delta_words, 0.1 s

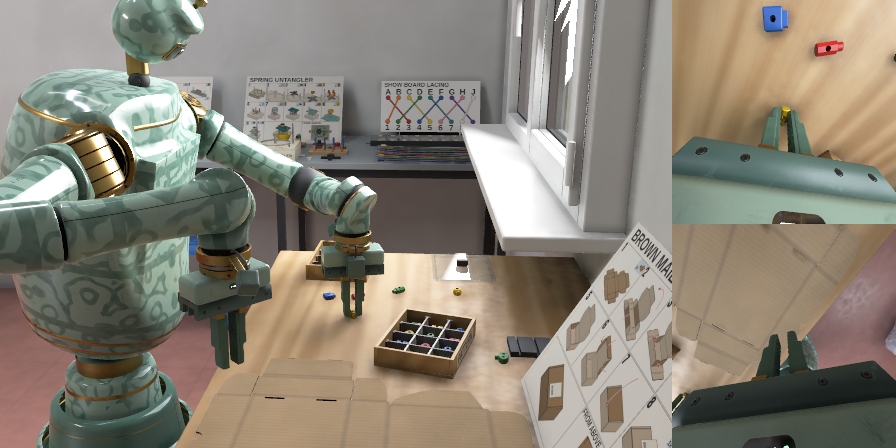R -145 446 882, 0 100 0, -76 0 -65, 12. L 25 556 1290, 0 100 -1, 99 0 15, 11. Base. Camera 574, 0 29 96, 100 1 0

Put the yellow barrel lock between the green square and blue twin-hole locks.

R right 0 L left 1 up 9 tipaway 0 close 2 B500500500
